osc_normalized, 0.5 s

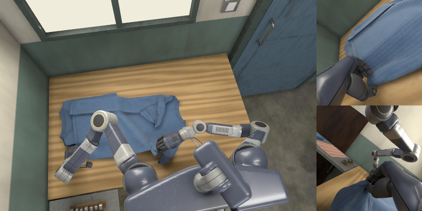R 235 101 127, -17 62 -77, -20 74 64, 0, tips 13 44 124, 22 54 127, 3 46 124, -12 47 122, -28 48 109. L 302 533 31, 1 0 -100, -100 0 -1, 34, tips 15 -22 125, 21 -71 126, 4 -72 126, -12 -72 121, -28 -74 109. Base. Camera 0 174 1314, 38 -8 -92, -17 -98 2

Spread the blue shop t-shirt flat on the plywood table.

[0.000, 0.000, 0.000, 0.000, 0.000, 0.000, 1.00, 0.000, 0.000, 0.000, 0.000, 0.000, 0.000, 0.000, 0.000, 0.000, 0.000, 0.000, 0.000, 0.000, 0.000, 0.000, 0.000, 0.000, -0.040, 0.000, 0.000, 0.000, 0.30, 0.000, 0.000, 0.000, 0.000, 0.000, 0.000, 0.000, 0.000, 0.000, 0.000, 0.000, 0.000, 0.000, 0.000, 0.000, 0.000, 0.000, 0.000]
